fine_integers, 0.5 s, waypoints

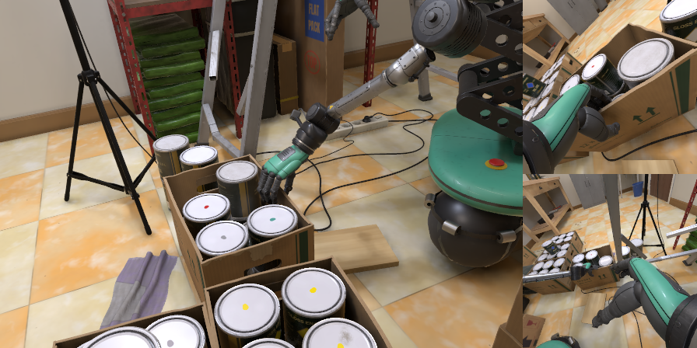R 465 -12 543, -33 68 -65, 93 37 -8, 96, tips 15 -12 123, 21 106 124, 4 106 125, -13 107 122, -28 104 102. L 569 343 215, 8 7 -99, -69 -72 -10, 30, tips 15 -24 124, 21 -70 126, 4 -69 125, -12 -70 122, -27 -72 109. Camera 235 1125 791, 37 -77 -52, -92 -39 -8
46517,-1205,54251,-13488,-19089,-5205,9600,1494,-1201,12307,2111,10563,12424,394,10632,12533,-1255,10667,12163,-2812,10436,10223,56853,34298,21486,-28288,11385,-712,3022,1489,-2429,12409,2092,-6960,12560,412,-6942,12533,-1240,-6982,12164,-2718,-7152,10946

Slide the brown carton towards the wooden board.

46526,-1201,54240,-13487,-19086,-5204,9600,1492,-1200,12307,2113,10562,12425,393,10631,12533,-1256,10665,12164,-2813,10435,10223,56872,34293,21485,-28285,11381,-711,1466,1501,-3122,12410,2091,-5855,12568,414,-6030,12538,-1240,-6068,12167,-2724,-6269,10950
